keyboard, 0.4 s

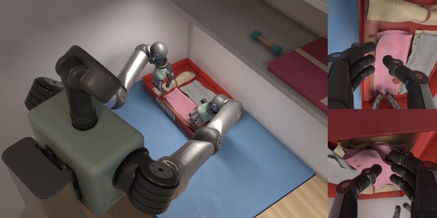R 168 1300 1179, -30 85 44, -84 -1 -55, 15, tips 0 -10 145, 23 19 146, 0 22 146, -23 20 147. L 15 1235 1322, 13 99 10, 80 -17 58, 13, tips 0 10 145, 23 -20 147, 0 -21 146, -23 -20 147. Base. Camera 1349, 0 73 69, 100 -1 0

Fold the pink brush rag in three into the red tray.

R> a4 r12 s3 x1 L> x1
